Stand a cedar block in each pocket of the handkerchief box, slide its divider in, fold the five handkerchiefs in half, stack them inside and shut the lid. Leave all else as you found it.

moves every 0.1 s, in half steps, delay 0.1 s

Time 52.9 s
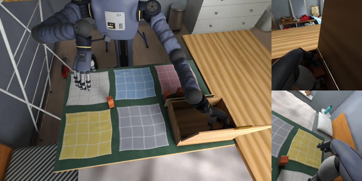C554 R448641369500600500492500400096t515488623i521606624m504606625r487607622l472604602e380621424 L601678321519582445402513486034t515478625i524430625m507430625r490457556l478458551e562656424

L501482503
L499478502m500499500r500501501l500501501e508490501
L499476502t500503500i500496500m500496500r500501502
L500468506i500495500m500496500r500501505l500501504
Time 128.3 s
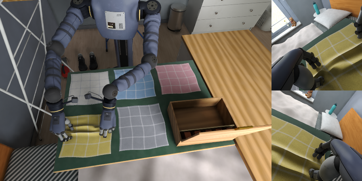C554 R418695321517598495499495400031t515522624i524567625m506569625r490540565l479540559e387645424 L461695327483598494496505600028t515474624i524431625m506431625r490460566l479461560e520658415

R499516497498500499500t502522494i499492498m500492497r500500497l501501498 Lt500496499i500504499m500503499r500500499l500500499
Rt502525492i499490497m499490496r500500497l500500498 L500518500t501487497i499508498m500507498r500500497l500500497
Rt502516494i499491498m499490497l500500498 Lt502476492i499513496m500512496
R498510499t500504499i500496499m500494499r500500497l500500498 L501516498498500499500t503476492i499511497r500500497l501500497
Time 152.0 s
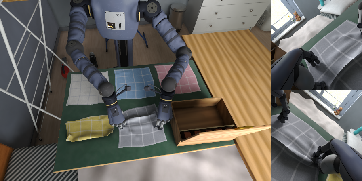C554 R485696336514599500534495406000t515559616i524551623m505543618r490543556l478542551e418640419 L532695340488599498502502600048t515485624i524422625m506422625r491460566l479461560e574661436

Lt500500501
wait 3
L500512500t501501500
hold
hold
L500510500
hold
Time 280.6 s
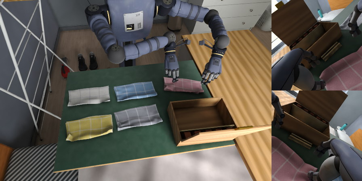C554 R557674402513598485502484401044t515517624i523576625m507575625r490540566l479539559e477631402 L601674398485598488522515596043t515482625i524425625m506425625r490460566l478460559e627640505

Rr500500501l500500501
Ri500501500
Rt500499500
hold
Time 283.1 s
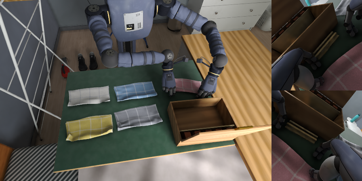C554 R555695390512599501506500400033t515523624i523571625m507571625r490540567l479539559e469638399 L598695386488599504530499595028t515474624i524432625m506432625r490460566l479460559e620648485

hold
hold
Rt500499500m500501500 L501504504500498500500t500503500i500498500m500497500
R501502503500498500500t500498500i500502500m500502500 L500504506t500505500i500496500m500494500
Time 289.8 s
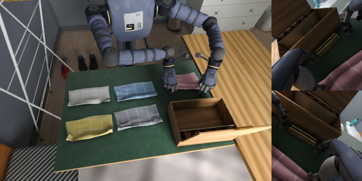C554 R557690391513599497509496400053t515513625i524581625m507581625r490540566l479539559e470634399 L599690392487599498519504598064t515492624i524414625m506413625r490460566l478461560e624646494

R499522504t500498500i500501500m500501500r500500501 L499520502t500503500m500499500
R499516508 L500518506
R499512508 L500514506
R500508506 L501508503
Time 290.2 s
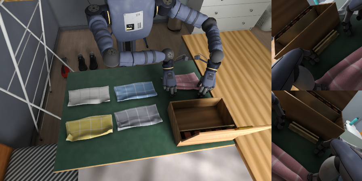C554 R557694392513599497508496400056t515512625i524582625m506582625r490540567l479539560e470637400 L599695392487599498519504598063t515492625i524414625m506414625r491460566l479461560e623648495

R501504503
hold
hold
R499502497t500501500 L499504497t499499500i500502500m500502500
R499502496t501505500i500497500m500498500r500500499l500500499 L499504496500502500500t500496500r499500499
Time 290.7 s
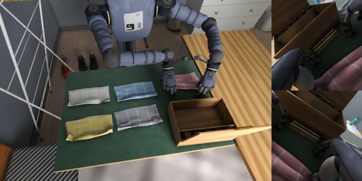C554 R557695392513599497508496400055t515512624i524582625m506582625r490540567l479539560e471637400 L599695392487599498519504598063t515492625i524414625m506414625r491460566l479461560e623648495

R498502495t500502500m500497500l499500500 L498504493t500497500i500503500m500503500r499500500
R498502493t500506500l500500499 L498504493497502501500t500496500
R498502493t500503500i500498500m500497500l500500501 L499504491497502501500t500489500i500505500m500505500r500499498l500499498
R498502493t500506500i500497500l501500500 L499504491500502500500t499495500i500505500m500505500r500499500l500499500
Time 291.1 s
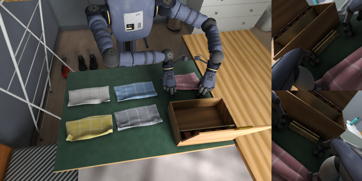C554 R557695391513599497508496400051t515514625i524579625m506580625r490540566l479539559e470637400 L599695391487599498521504598061t516492624i524417625m506416625r490460566l479461560e623648494

R499502491t500503500i500497500m500497500 L499504491500504500500t499495500i500505500m500505500l500500501
R499502491t500505500 L499504491t499496500i500505500m500505500r500500501l500501501
R498502493497500501500t500512498i500495499m500495499r500501498l500500498 L501504492m500504500
R498502493t499505500i500496500m500496500r500500501l500500501 L499504491498502499500t499491500i500505500m500505500
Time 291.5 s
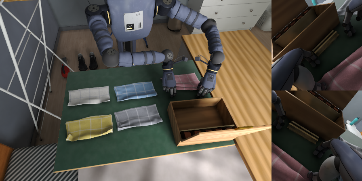C554 R556695390513599497508496400046t516515625i524576625m506576625r490540566l479539559e470637399 L599695390487599499522504597051t516489625i524423625m506423625r490460566l479461560e622649492

R498502493t499502500i500499500m500499500r500500501l500500501 L499504491t499495500i500503500
R498502493t500505500i500497500m500497500r499500500l500500499 L499504491499502502500t499491500i500504500m500504500
R498502493t499502500i500499500m500499500r499500500l500500499 L499506491499502502500t500495500m500503500
R498502493t500509498i500496499m500496499r500500498l500500498 L499506491500504500500t500494500i500504500m500504500
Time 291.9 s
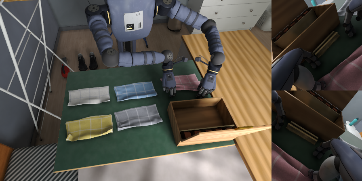C554 R556695389512599496509495400038t516520625i524572625m506573625r490540566l479539559e469637399 L599695388487599499524505597042t515484625i524428625m506428625r490460566l478461560e622649491

R499502491t499502499i500500501m500499500r500500501l500500501 L499506491t500494499m500503500
R499502491t500507499i500497500m500497500r500500499l501500500 L499506491t499493499i500504500m500504500
R498500493t499500501i500499501r500500501l500500501 L501506492497502501500t500493499i500502500m500502500
Rt499503500i500498500 L501506492t500487498i499504499m500504499r500500498l501499498
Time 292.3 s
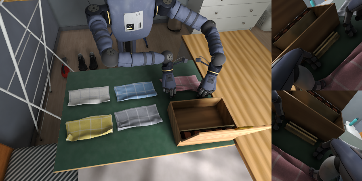C554 R556695388512599496508495400030t516525624i524570625m506570625r490540565l479539559e469637399 L598695387487599499525504597036t516483625i524432625m506432625r490460566l478461560e621650489

R499502497t500510498i499494499m500495499r500501498l500500499e500506500 Lt499494499i500502499m500502499r500501500l501500500
R501502498t499502500i500498500m500499500r500501500l501500500e498508499 Lt499487498i499505499m500505498r500500498l500499498e501496498
Rt500507499i500495499m500496499r500500499l501500499 L499504497t499496500i500500501m500501500r500500501l500500501
Rt499494502i501502501m500502501r500500502l500500501 Lt500489498i500503499m500503499r500499499l500500499
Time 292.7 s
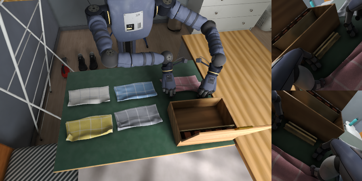C554 R555695387512599496509495400021t515530623i523566625m506567624r490541565l479539559e468638399 L599695386487599498526505596026t516476624i523436624m506436624r490460565l479461558e621650488

Rt500495501i500502500l500500501 Lt499501501i501497501m500497502r500500502l500500501
Rr500500501 Lt500494499i500502499m500501500r500500501
Lt500488497i499505499m500504499r500500498l500500498
R501498498t500495500i500502500m500501500 Lt501484496i499508498m500508497l501500497
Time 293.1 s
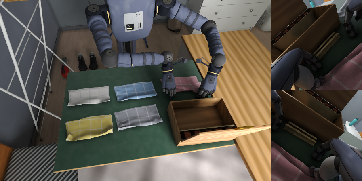C554 R555695387512599496508495400026t515527624i524568625m506568625r490540566l479539559e468638399 L598695386487599498526505596023t516474624i523436625m506436625r490460566l478461559e621649488

R501486496i500501500 Lt499501501i501496501m500497501r500500501l501500501
R501476496 Li501493502r500500502l500500502
R499472496503500499500t500500501 Lt499511503l500500502
R499474497t500494500i500507500m500507500 Lt499509502r500500501l500500501
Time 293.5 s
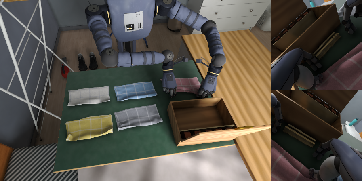C554 R556692387512599496508495400031t515523624i524569625m506569625r490540566l479539559e468636399 L598695386487599498526505596018t515468623i524435625m506435625r490460565l479461559e621649488

R500484506504502501500t500490500i500511500m500511500 Lt499508502
R502492518m500510500
R503494527502504501500 Lt499507501
R503494533502504501500t500498500
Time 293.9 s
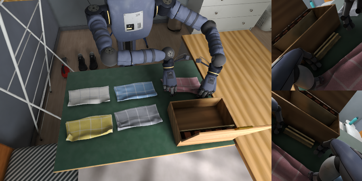C554 R556689389512599498507497400050t515514624i524579625m506579625r490540566l479539559e469634399 L598695386487599498526506596023t515471624i524434626m506434625r490460566l479461560e621649488

R503496535502504501500
R501500534
R501506534 Lt499506501
R501512532
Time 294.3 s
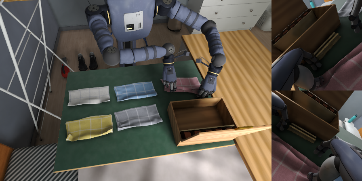C554 R556688396512599499505498400052t515513624i524580625m506580625r490540566l479539559e471634400 L598695386487599498526506596024t515473624i524434626m506434625r490460566l479461560e621649488

R501514526502500501500
R500516519
R499518508
R499516502
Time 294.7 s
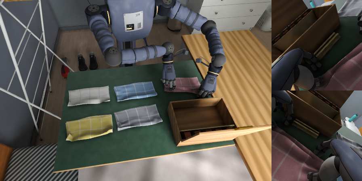C554 R556691401512599500505499400052t515513624i524580625m506580625r490540566l479539559e473636400 L598695386487599498526506596024t515473624i524434626m506434625r490460566l479461560e621649488

R500516500
R500514500
R502512501
R502508501
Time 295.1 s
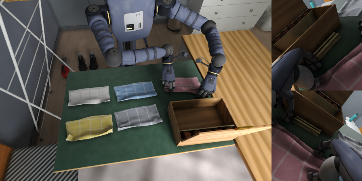C554 R556694401511599500505499400052t515513624i524580625m506580625r490540566l479539559e473637401 L598695386487599498526506596024t515473624i524434626m506434625r490460566l479461560e621649488

R500504500
R500502500
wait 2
R499502502t500498500i500503500m500503500 Lt500505501
R501502504t500496500i500504500m500505500
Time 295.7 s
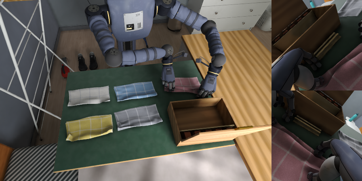C554 R556695401512599500505499400052t515513624i524580625m506580625r490540566l479539559e473638401 L598695386487599498526506596024t515473624i524434626m506434625r490460566l479461560e621649488

R500502506t500495500i500504500m500506500
R500502506t500494500i500503500m500506500
R501502504t500493500i500504500m500507500
R501502504t500493499m500507500
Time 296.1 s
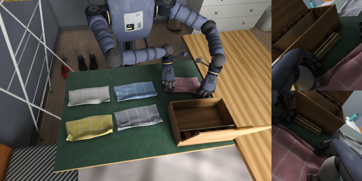C554 R556695403512599500505499400062t515508624i524585625m506586625r490540566l479539559e473638401 L598695386487599498526506596024t515473625i524434626m506434625r490460566l479461560e621649488

R501502504t500493499i500504500m500508500 Lt499504501
R501500504t500494499i500505500m500509500
R499500504t500498500
R499500504t500498501i500505500m499507500
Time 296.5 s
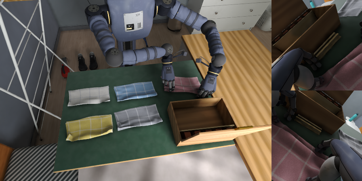C554 R556695404512599500505499400077t515500624i524590625m506594625r490540566l479539559e474638401 L598695386487599498526506596024t515473625i524434626m506434625r490460566l479461560e621649488

R501500504m500501501
R501500504t500497500i500504500
R500500506t500498500 Lt500505500
R500502506t500496500i500504500m500501500
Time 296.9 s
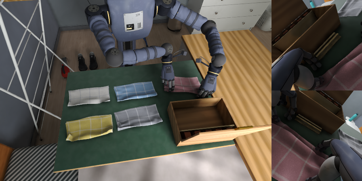C554 R556695405512599500505499400083t515498624i524595625m506598625r490540566l479539559e474638401 L598695386487599498526506596024t515473625i524434626m506434625r490460566l479461560e621649488

R502502507m500501500
R500500506500500500500
Rm500499500
Rm500498500 Lt499504501
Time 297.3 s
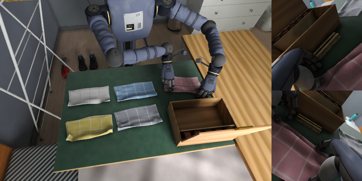C554 R556695406512599499505499400089t515495624i524598625m506600625r490540566l479539559e474638402 L598695386487599498526506596024t515473624i524434626m506434625r490460566l479461560e621649488

hold
hold
R501490498t500502500i500499500e500502500 L500492500t499507501i500497500m500496500
R501480496t500510501i500495501m500495500r500500499l500500499 L500482500503500499500t499508501
R499474496t501518502i499491501m500492500r500500497l501500497 L498474499t500504500m500497500
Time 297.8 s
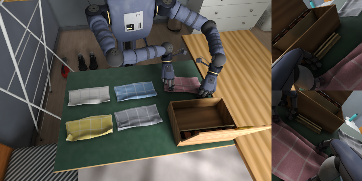C554 R556694406511599499505499400087t515496624i524598625m506598625r490540566l479539559e474638401 L598694386487599498526505596030t514477625i524432626m506432625r490460566l479461560e621649488

R500476494t500505500i500493500r500500501l501500500 L496472499503500499500i500497500m500497500
R500482489t500507499i500491499m500488500r500500501l500500501 L497480503503500499500t501507499i500489500m500489500
R500490483i500492499m500488500l500500502 L500490506503500499500
R499494474502498501500t500507499i500491500m500494500 L502496513503498499500
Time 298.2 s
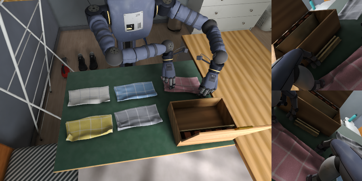C554 R556689404511599499505499400064t515508625i524587625m506587625r490540566l479539559e474636401 L598689386488599500526503597043t515482625i524425626m506424625r490460566l479461560e622647487

R500494470t500503500i500495500m500495500 L502496518503498499500
R499494468t500504500i500497500 L501496522503498499500
R499496468t500503500i500498500m500496500 L502496520503496499500
R497498471500498500500t500502500i500499500m500499500 L500498517
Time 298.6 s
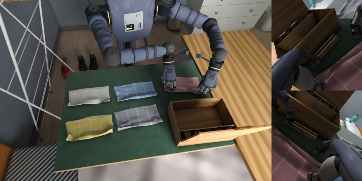C554 R556688397511599500506500400052t515513625i523580625m506580625r490540566l479539560e471635400 L598688390489599502524501597052t515487624i524420626m506420625r490460566l479461560e623646490

R499498478t500505500i500496500m500497500l500500499 L500500513503498499500
R498498489t499500500i501500500m500501500l501500500 L501500509
Rt500499500i500501500
R500500500t500498500i500502500
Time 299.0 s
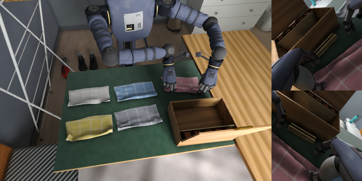C554 R555688394511599501507500400047t515516624i524578625m506578625r490540566l479539559e470634399 L599688392489599503523500597052t515487624i524420626m506420625r490460566l479461560e623645492

hold
Rt500503500i500497500m500497500
R499506502t500506500 L498506499
R499512502t500502500 L498512499
R499516502t500507499i500497499m500497499 L501516498
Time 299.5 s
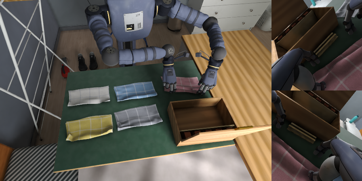C554 R555689394511599501507500400044t515518625i524577625m506577625r490540566l479539559e470634399 L598689392489599503523500597052t515487624i524420626m506420625r490460566l479461560e623645492

R501518503t500499500i500499500m500499500 L501518498
R501520504m500501500 L501520498
R499522504m500501500 L500520500498500499500
R499518502i500501500m500501500 L500518500
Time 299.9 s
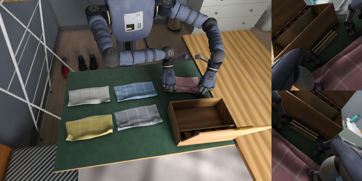C554 R556693394511599501507500400043t515518624i524576625m506576625r490540566l479539559e470636399 L599693392489599503523500597052t515487624i524420626m506420625r490460566l479461560e623647492

R499512502 L500514500
R499506502
hold
hold
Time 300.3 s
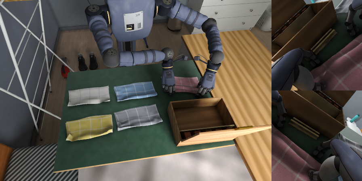C554 R555695395511599500507500400044t515518624i524576625m506577625r490540566l479539559e470637400 L599695392489599502523501597052t515487624i524420626m506420625r490460566l479461560e623648492

Rt500503500i500499500m500499500 L499504497t500496500i500502500m500501500
Rt500508499i500497500m500497500r500500499l500500499 Lt500492500i500504500m500503500r500500498l500500499
R499502502t501514498i499494500m500494499r500500497l500500497 L499504497t501485498i499507499m500506499r500500497l501500497
Rt501513497i499493499m500494498 L499504496499500502500t501485498i499507499m500506499r500500497
R501500503498500499500t501515496i499491498m500491498r500500497l501500497 Lt501482497i499509499m500509499r500500497l501499497
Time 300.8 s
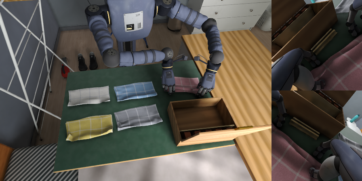C554 R555695395511599500507500400030t515527623i523572625m506573624r490540564l479539558e470637400 L599695391489599502523500597039t516479624i523425625m506424624r490460564l479461558e623648492

Rt500508498i500494499m500494499r500500497l501501498 L499502496t500489498r500500497l501500497
Ri500496500l501501498 Lt500489498i500507499m499508499r500500497l500500498
R499500502t499490503i501504501m500503502r500500504l500500504 L499500497t499510503i501498501m500500502r500500504l500501504
Rt499488503i501503501m500503502r500500503l499499502 L499500497r500501503l500500503
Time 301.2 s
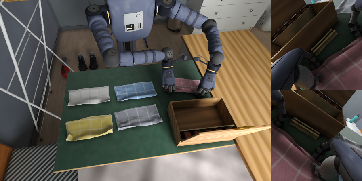C554 R555695395511599500507499400013t516537621i523565624m506566623r490540561l479540555e470637400 L598696391489599502523501597016t516464621i523434624m506432623r490460561l479461555e622648492

R499500502t499491503i501501501m500501502r500500504l500499504 L498500495t499509503i501497501r500500505l500500504
Rt500501500m500499500 Lt500504501i500501500m500500501r500500502
R499500502t501509498i499496499m500497499r500501499l500501499 L499504497t500500501i500503500m500502500
Rt502516496i499493498m500493498r500500497l501500497 L499504497t500495499r500499500
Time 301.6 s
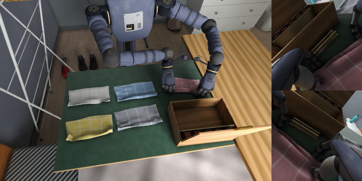C554 R555695396511599500507499400024t515529624i524567625m506568625r490540566l479539559e470637400 L598695390489599502523501597028t515474624i524431625m506431625r490460566l479461559e622648491

Rt502517495i499492498m500492497l501500497 L499504497t501488497i500505499m500505498r500499498l500500498
R500502500r500500497l501501498 Lt500499500i500501500m500501500r500499500l500500501
Rt499490503i501504501m500502501r500500503l500500503 Lr500500501l500500501
Rt498491504i501503501m500502502r500500502l500500502 Lt499507502
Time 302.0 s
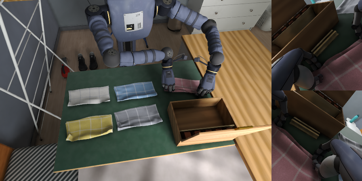C554 R555695396511599500507499400000t517546619i523559623m506560622r490540562l479540556e470638400 L598695389489599502523501597018t516468623i524435625m506435624r490459565l479461559e622649490

Rt499493503m500501502r500501498l500500499 Lt499506501
Rt500499501r500500497 Lt499506501m500499501
Rt500501500r500500497 Lt500506501
Rr499501498l500501498 Lt500502500i500502500m500502500
